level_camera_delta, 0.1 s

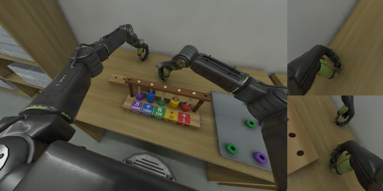R 116 407 459, -1 100 3, -32 -3 95, 25, tips 15 27 124, 24 67 125, 6 66 125, -10 40 66, -22 39 59. L -3 404 660, 2 100 2, -72 3 -69, 25, tips 15 -27 124, 24 -68 125, 6 -68 125, -10 -40 66, -21 -40 59. Base. Camera 1223, 0 78 62, 100 0 0

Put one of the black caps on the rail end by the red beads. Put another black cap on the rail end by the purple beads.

R500500500500500500492t500504500i500495500m500495500r500500500l500500499 L500500500500500500493t500496500i500505500m500504500r500500500l500500500
